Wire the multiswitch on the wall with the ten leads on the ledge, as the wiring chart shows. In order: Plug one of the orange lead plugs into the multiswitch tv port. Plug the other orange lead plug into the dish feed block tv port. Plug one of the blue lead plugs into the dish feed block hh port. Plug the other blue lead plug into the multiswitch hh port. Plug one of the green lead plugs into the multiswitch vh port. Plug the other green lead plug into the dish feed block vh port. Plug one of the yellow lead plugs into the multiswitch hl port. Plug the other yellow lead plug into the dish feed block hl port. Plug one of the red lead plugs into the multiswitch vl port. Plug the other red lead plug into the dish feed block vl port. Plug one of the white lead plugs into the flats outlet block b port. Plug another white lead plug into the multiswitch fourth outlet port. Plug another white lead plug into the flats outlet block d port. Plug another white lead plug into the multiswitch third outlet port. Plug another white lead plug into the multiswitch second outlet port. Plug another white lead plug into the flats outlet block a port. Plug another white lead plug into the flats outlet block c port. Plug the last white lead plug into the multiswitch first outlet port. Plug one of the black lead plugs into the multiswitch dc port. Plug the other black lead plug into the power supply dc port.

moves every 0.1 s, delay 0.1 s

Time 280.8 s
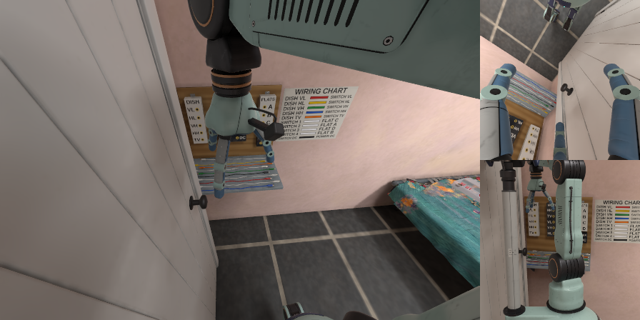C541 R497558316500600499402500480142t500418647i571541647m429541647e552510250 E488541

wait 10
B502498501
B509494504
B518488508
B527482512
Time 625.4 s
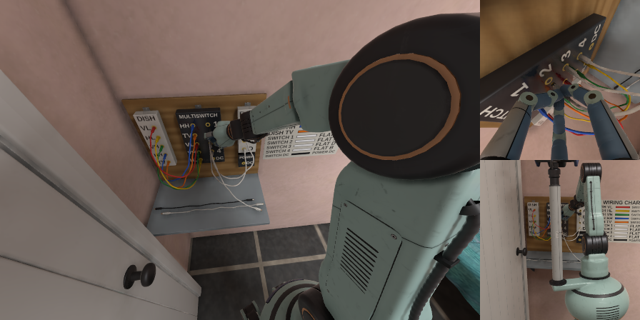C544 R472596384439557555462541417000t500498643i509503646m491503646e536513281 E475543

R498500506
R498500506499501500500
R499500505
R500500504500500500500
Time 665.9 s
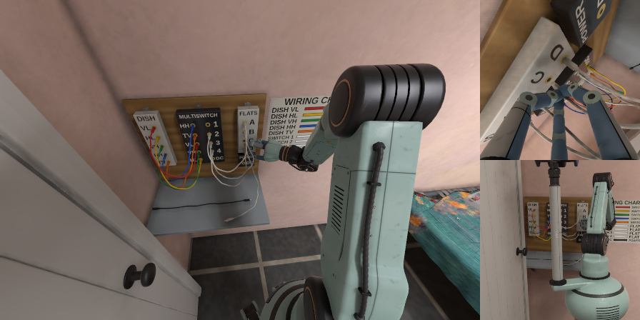C544 R511609388416517552450514414000t500498642i509502646m491502646e551526309 E475543

hold
hold
hold
hold
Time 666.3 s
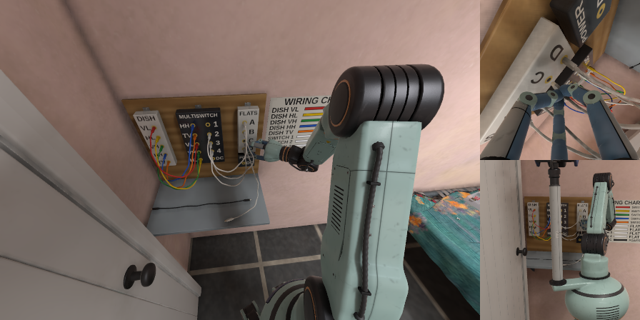C544 R511609388416517552450514414000t500498642i509502646m491502646e551526309 E475543

hold
hold
hold
hold
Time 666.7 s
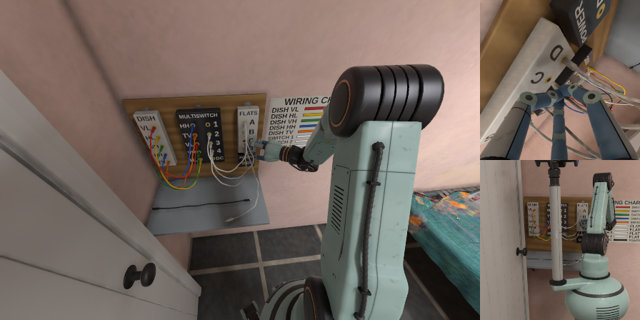C544 R511609388416517552450514414000t500498642i509502646m491502646e551526309 E475543

R498499503500502500500
R497499505499504500500
R497499506
R498499506500501500500
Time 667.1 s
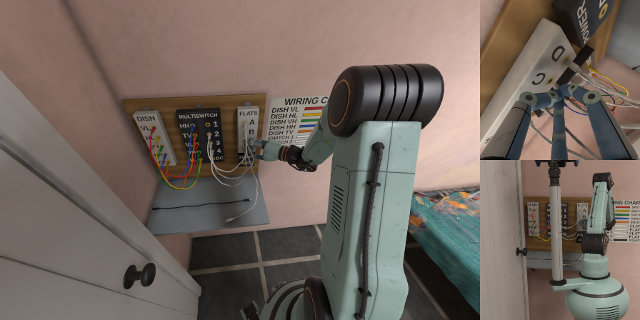C544 R510609389418517554447513416000t500498642i509502646m491502646e550526308 E475543

R499500506500501500500
R499500505
hold
hold
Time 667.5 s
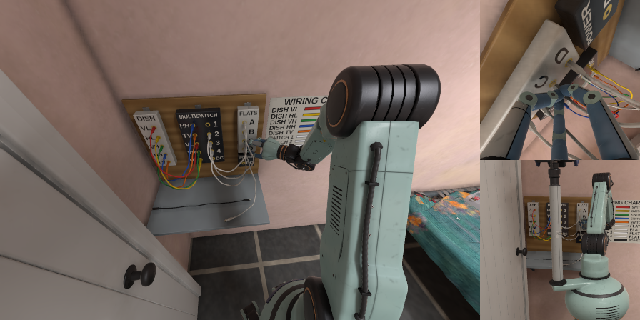C544 R510609391418517555447513416000t500499642i509503646m491503646e550526309 E475543

hold
hold
hold
R499500506501502500500
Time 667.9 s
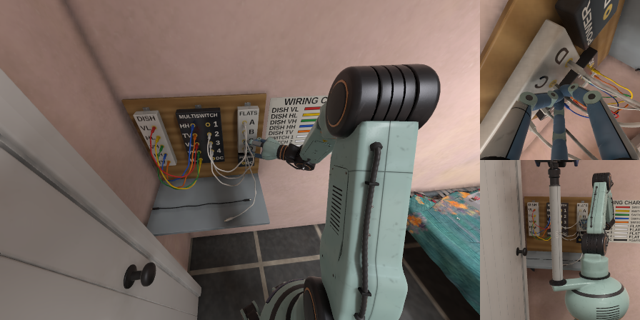C544 R510609391418517555447513416000t500499642i509503646m491503646e550526309 E475543

R499500509501503500500
R499500511501503500500
R499499513501503500500
R498500511
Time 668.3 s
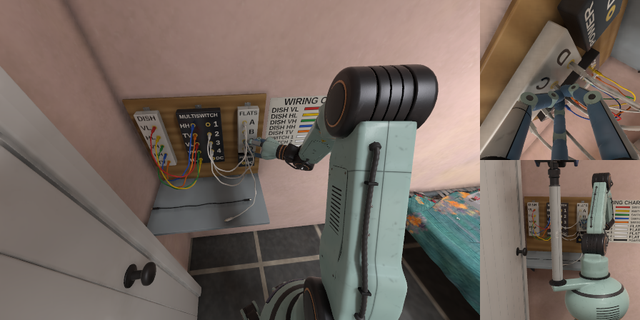C544 R510609394420517557444514418000t500500642i509503646m492504646e549526310 E475543

hold
R498500508500502500500
hold
hold
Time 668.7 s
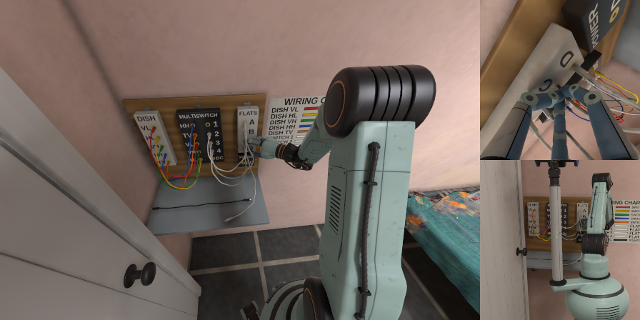C544 R510609394420517558443513419000t500500641i509504646m492504646e549526310 E475543

hold
R499500502
R499500497
R500500497
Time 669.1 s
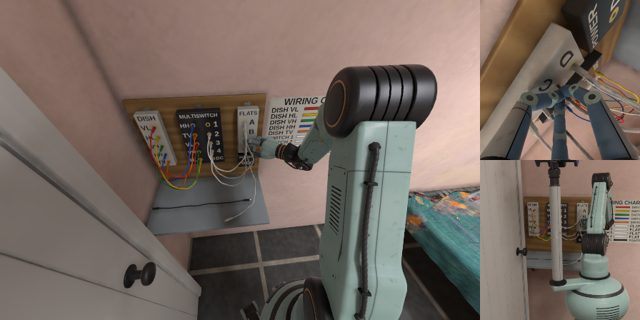C544 R510609393421517559443513419000t500499642i509503646m492503646e549526308 E475543

hold
hold
Rt500518487i467484471m533483471
Rt500507495i479491485m520490485
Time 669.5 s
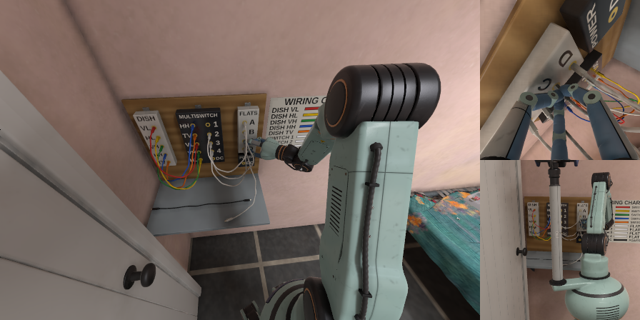C544 R510609393421517559442513419000t500499642i509502646m491503646e549526308 E475543

Rt500493502i496500497m504500497
Rt500488504i503504500m497504500
Rm497504501
Rm498504501
Ri501503501
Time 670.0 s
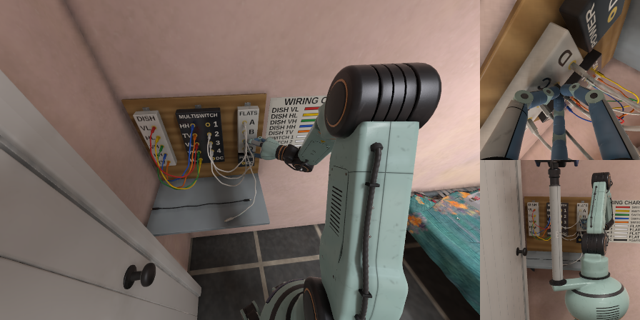C544 R510609392421517559442514419009t500488646i512505646m489505646e549526308 E475543

Ri500503501
hold
hold
hold
hold
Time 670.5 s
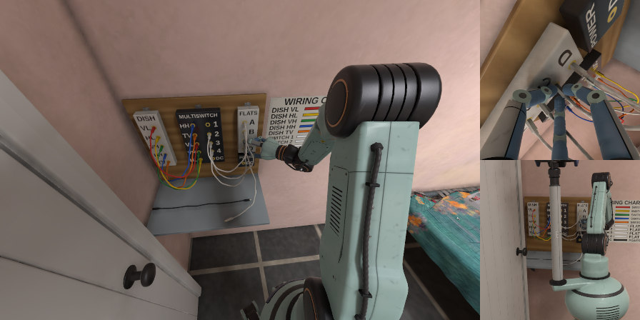C544 R510609392421517559442514419011t500487646i512507647m488506646e549526308 E475543

R500500498t500498500i501503500m498501500
R501500496t500496500i503504500m497502500
R504499495i504504500m497503500
R507498495t500494500i505503500m494504500
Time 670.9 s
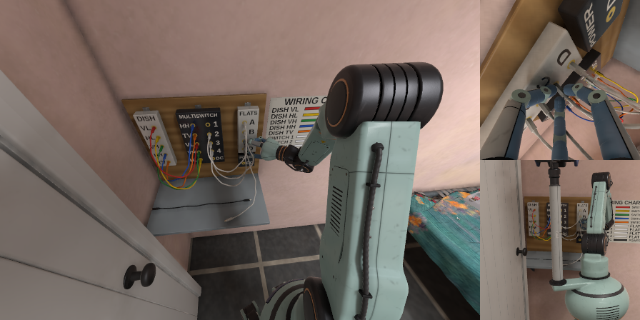C544 R510609391421517559442514419016t500484646i514509647m487507646e549525307 E475543

R509498495i504501500m494504500
R510499494501499500500i502500500m497502500
R516499488504496498500
R524500480506494496500
